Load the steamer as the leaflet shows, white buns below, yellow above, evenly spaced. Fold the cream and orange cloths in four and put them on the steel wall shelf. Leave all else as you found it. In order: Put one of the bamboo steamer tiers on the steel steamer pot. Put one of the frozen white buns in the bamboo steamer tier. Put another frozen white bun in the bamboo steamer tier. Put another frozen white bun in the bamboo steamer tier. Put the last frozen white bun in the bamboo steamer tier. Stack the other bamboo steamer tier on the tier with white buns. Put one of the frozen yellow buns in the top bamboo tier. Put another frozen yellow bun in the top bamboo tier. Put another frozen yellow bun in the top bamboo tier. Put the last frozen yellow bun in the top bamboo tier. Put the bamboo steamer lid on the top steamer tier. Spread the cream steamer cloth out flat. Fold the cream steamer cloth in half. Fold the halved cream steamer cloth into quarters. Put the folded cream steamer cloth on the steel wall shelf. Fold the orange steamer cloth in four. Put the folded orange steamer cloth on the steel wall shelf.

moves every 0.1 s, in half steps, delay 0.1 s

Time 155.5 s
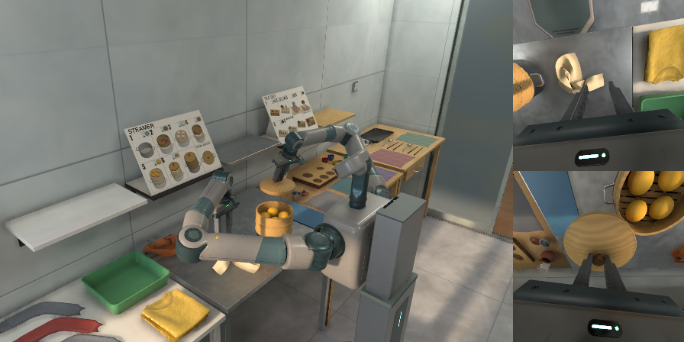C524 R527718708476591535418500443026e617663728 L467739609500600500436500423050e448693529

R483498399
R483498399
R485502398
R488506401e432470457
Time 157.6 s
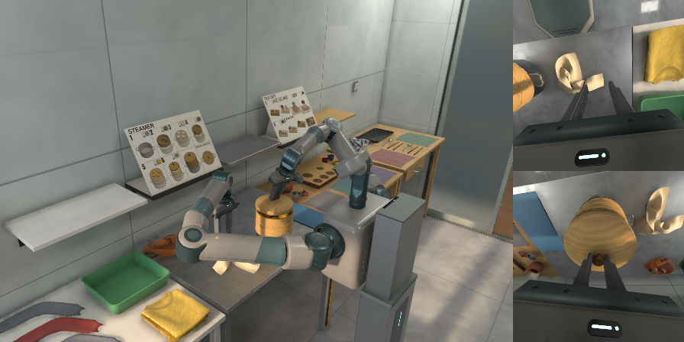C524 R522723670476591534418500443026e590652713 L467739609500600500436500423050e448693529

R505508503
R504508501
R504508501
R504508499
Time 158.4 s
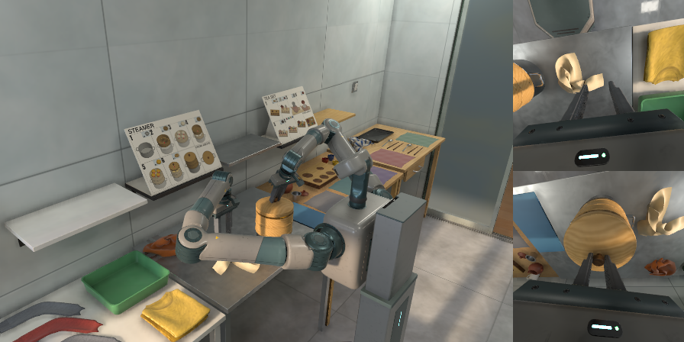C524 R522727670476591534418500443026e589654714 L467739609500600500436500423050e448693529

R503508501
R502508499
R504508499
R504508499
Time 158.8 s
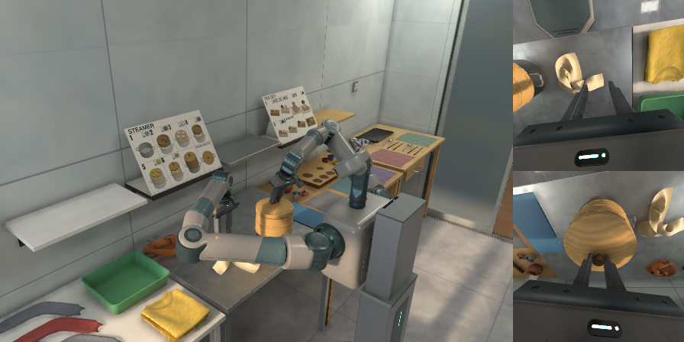C524 R522729670476591534418500443026e589655714 L467739609500600500436500423050e448693529

R504508501
R503498501
hold
hold
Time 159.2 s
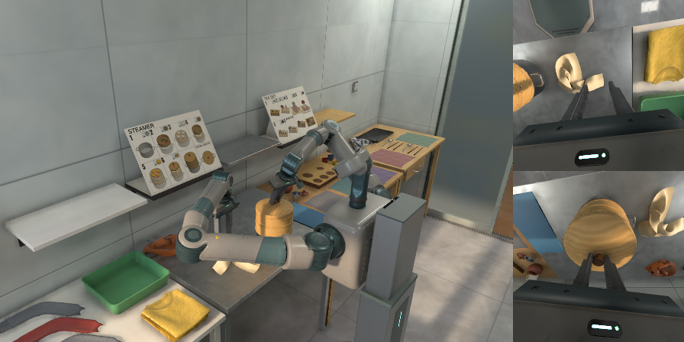C524 R522729670476590535418500443026e589655714 L467739609500600500436500423050e448693529

R504498499
hold
hold
R504498501500500500527
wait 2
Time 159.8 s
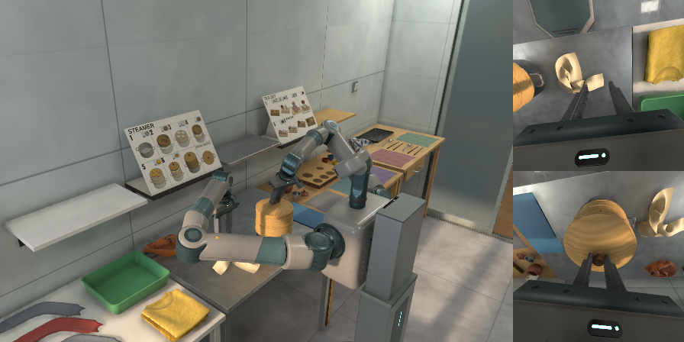C524 R522729670476591534418500443035e589655714 L467739609500600500436500423050e448693529

hold
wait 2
R509472489
R516446478
R520426471
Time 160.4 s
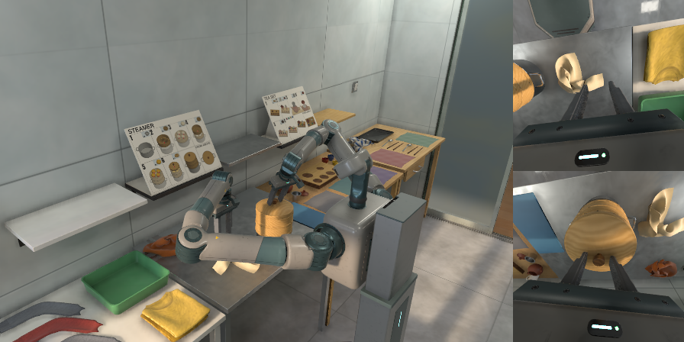C524 R522728670476591534418500443053e589655714 L467739609500600500436500423050e448693529

R522426470
R517448480
hold
hold
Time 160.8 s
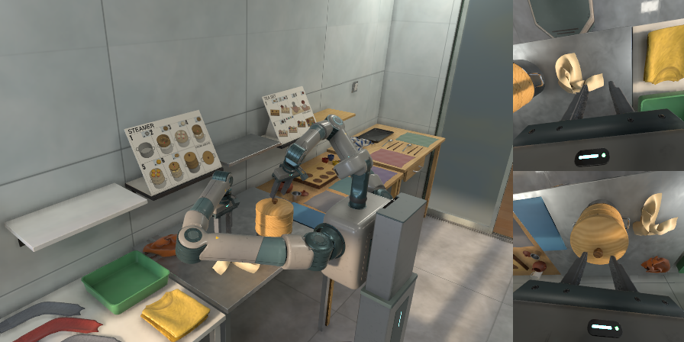C524 R525716665476591535418500443053e592648710 L467739609500600500436500423050e448693529

hold
hold
hold
hold
Re499496503 Le499498503
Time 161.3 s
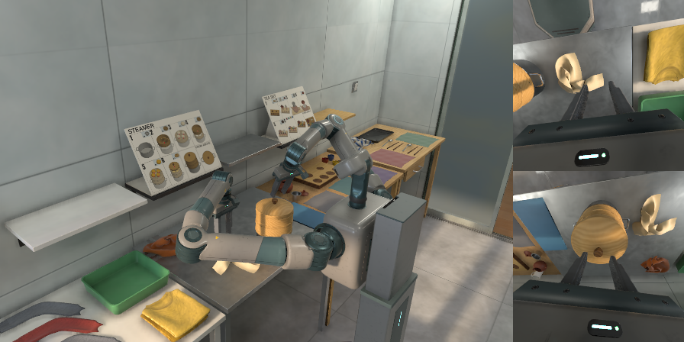C524 R526715665476591534418500443053e592647710 L467739609500600500436500423050e448693529

R503500501e495494504 Le498494501
Re493490504 Le498492501
Re490490507 L502500499e497490499
Re488488508 Le497488499
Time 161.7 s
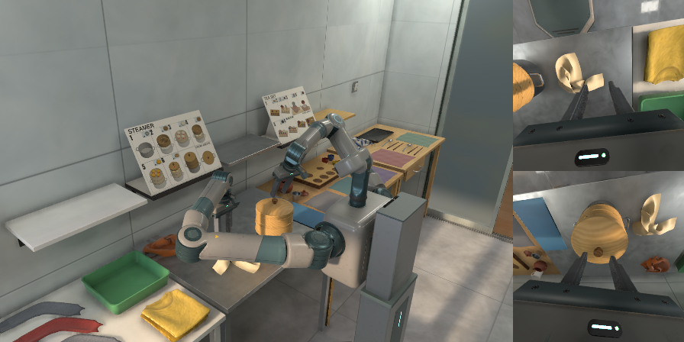C524 R525715665476591535418500443053e591646710 L467739609500600500436500423050e448692529

Re486484509 Le497484499
Re485482507 L504500501e497480499
Re483480507 Le497478499
Re482480508 Le497478499
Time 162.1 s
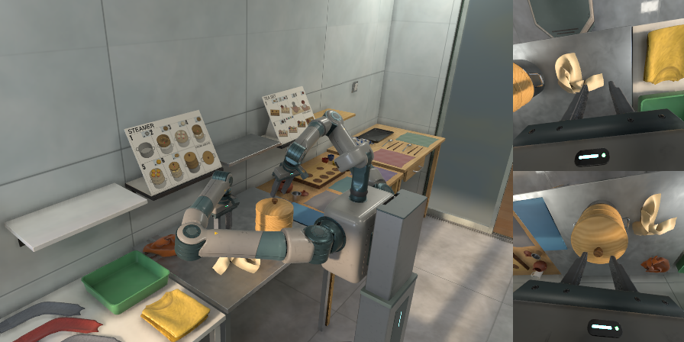C524 R525715665476591534418500443053e589642711 L466739609500600500436500423050e447689528

Re480480509 Le497476497
Re480478509 Le499476496
Re480478509 Le499474498
Re480480509 Le499474498
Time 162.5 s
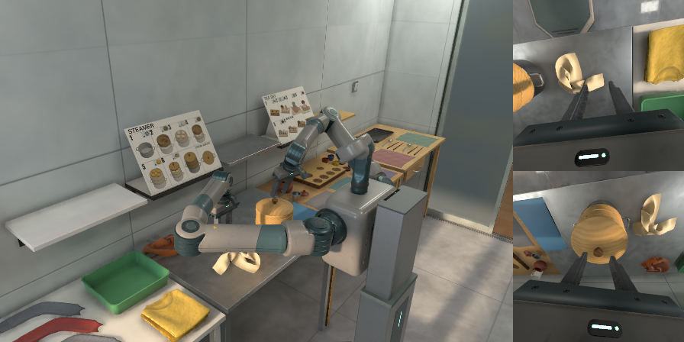C524 R525716665476591534418500443053e585637712 L467740609500600500436500423050e447684528

Re480480509 Le499474498
Re480482509 Le499474498
Re479482507 Le500474500
Re479482507 Le500474500
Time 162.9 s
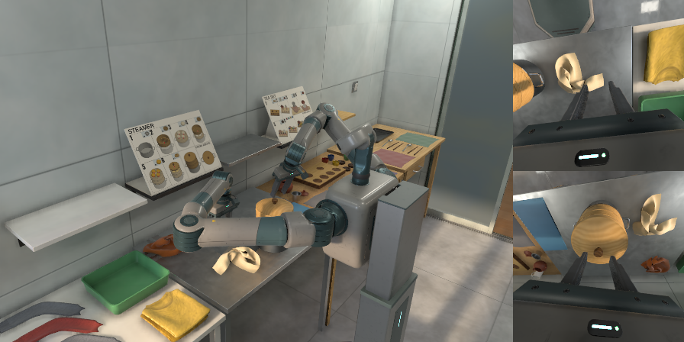C524 R525716665476591535418500443053e583634713 L466740609500600500436500423050e447680527

Re479482507 Le500474500
Re481484506 Le500474500
Re483488505 L504498499e500478500
Re487490504 Le501482502
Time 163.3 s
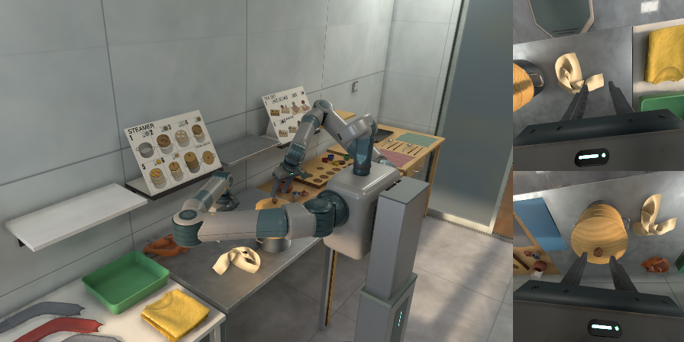C524 R525716665476591535418500443053e579630714 L467740609500600500436500423050e447675527

Re489492504 L504496499e501484502
R504496499e492494502 Le501486502
Re495496504 Le501490502
L503496501
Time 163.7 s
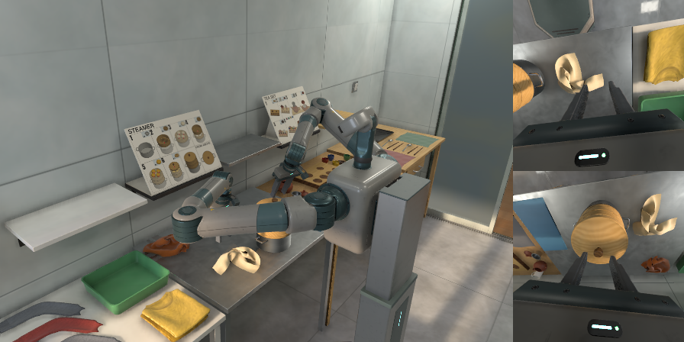C524 R526716665476591535418500443053e577628714 L467740609500600500436500423050e447672527

hold
R503498501
hold
hold
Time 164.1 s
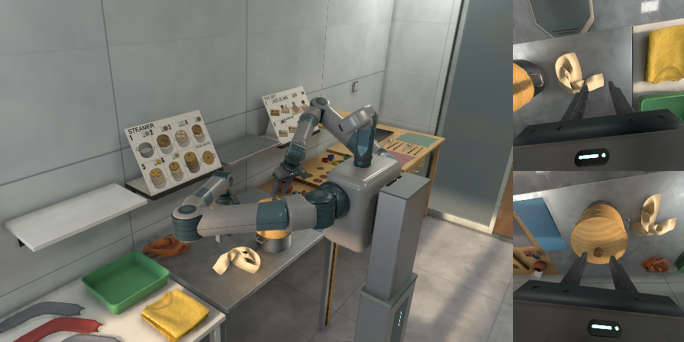C524 R525716665476591534418500443053e576628714 L466739609500600500436500423050e447671527

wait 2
L504498501
L505498503 B500502500
L506498506 B499503500
L507498508 B499504500
L509498510 B499505501
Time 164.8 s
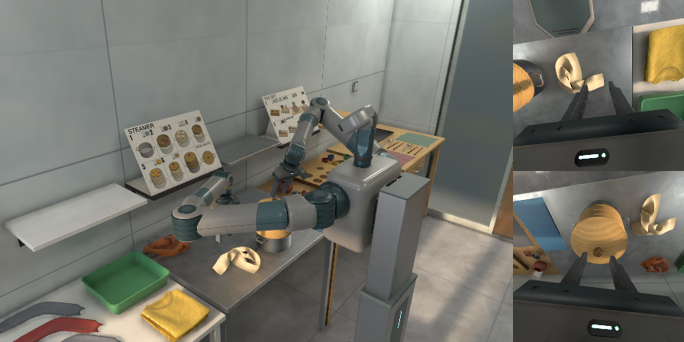C524 R525715665476591534418500443053e576628714 L467739609500600500436500423050e446671527

L511496513 B499506501
L511498515 B498507501
L512496519 B498508501
L515498520 B498509501
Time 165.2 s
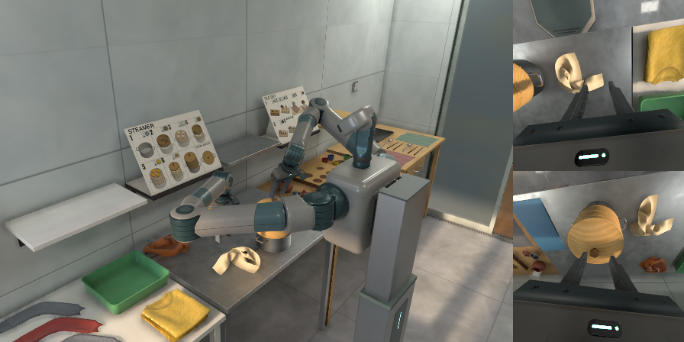C524 R524715662476591534418500442053e574628712 L466739609500600500436500423050e445671527

L515498522 B498510501
L516498524 B498511501
L517498526500502500500 B498512501
L517498528 B497512501
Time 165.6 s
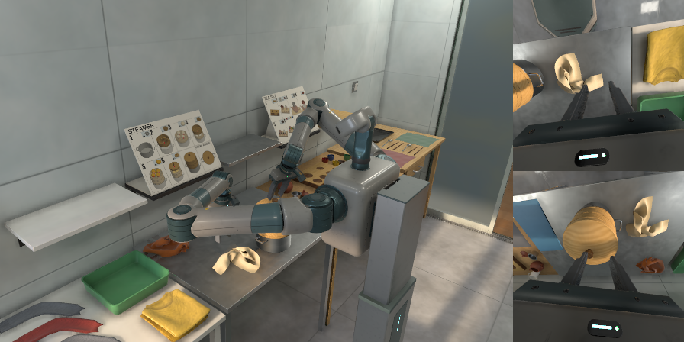C524 R521715658476591534418500442053e572628708 L466739608500600500437500423050e442672527

L518498530 B497513501
L521496533 B497514501
L521496533 B497514502
L522498535 B497515502
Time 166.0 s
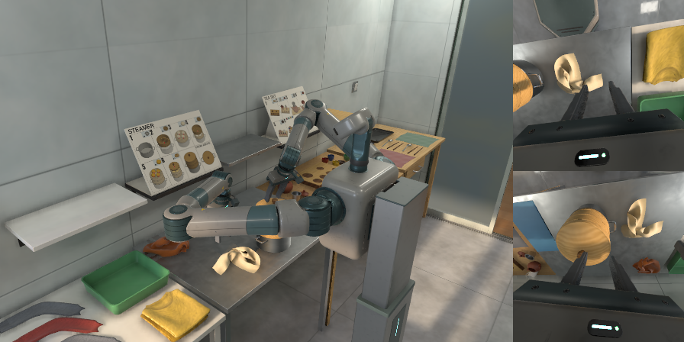C524 R518715653476591534419500442053e568628703 L466739608500600499436500423050e439672528

L522498535 B497515502
L522498537 B496516501
L522498537e502498546 B496516502
L525496538e502498547 B497517502
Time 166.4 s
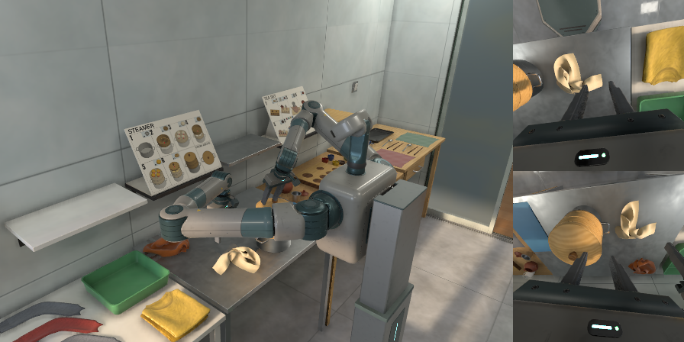C524 R514715647476591534419500441053e564628697 L466739608500600499437500423050e436672529

L523498539500502500500e503494549 B497516502
L523500541e503498549 B496517501
L523498541e504502547 B496517501
L525496538 B496517502
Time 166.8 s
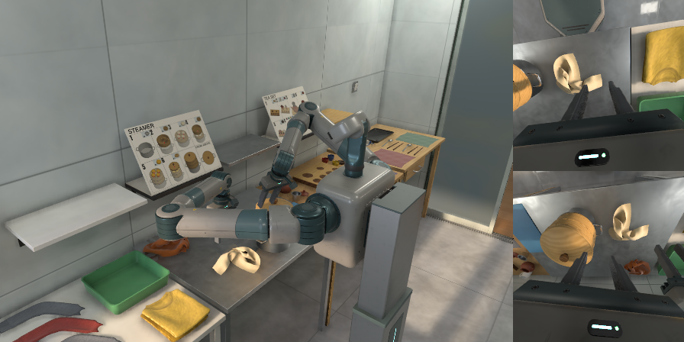C524 R510716640475591534419500441053e560628690 L465740607501600499437500423050e433671530

L523494539 B496516502
L525500538 B497517502
L525500538503502501500 B497517502
L523500539 B497516501
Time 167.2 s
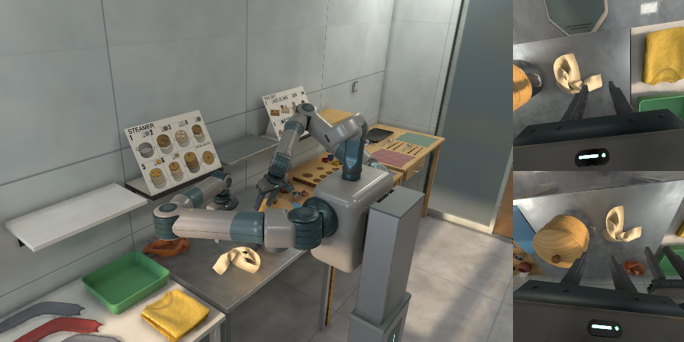C524 R506715633475591534420500441053e555628683 L466739607501600499437500422050e431672530

L522498537 B496515501
L522496537 B496515502
L522496535 B497515502
L519498534500500500500 B497515501
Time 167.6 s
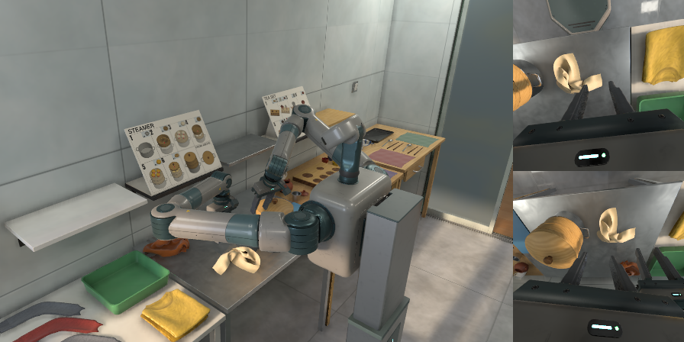C524 R502715625475591534420500440053e550627676 L466739607500600500437500423050e429672531

L519500534 B497514501
L518500530 B497513502
L520498529500502500500 B498512502
L519496526 B498512501
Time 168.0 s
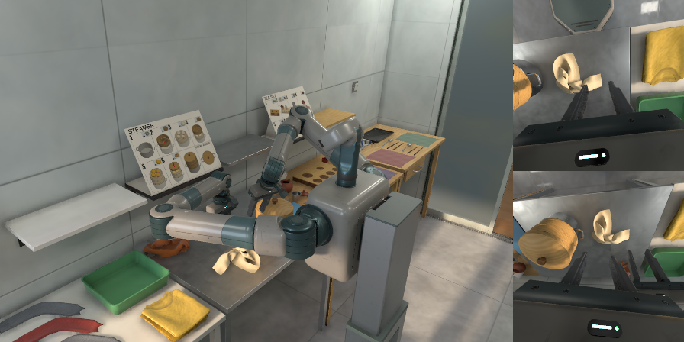C524 R499715620475591534420500440053e548628671 L465739607500600500437500422050e428673531

L517498526 B498511501
L514498523 B497510501
L513498521 B498509501
L514498519 B498508501
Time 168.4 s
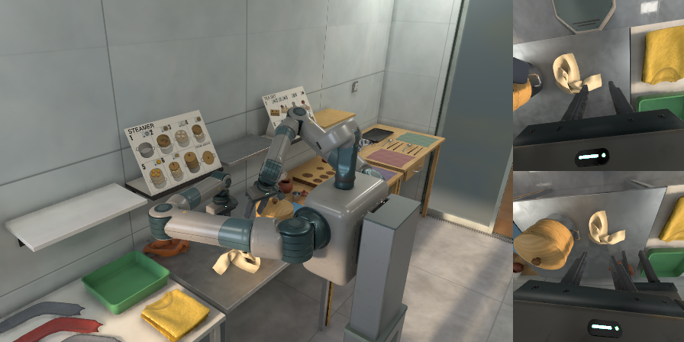C524 R496715616475591533420500440053e545627667 L465739607501600499437500423050e427673531

L512498517 B499507501
L511498515 B499506500
L508498512 B499505500
L507498510 B499504500
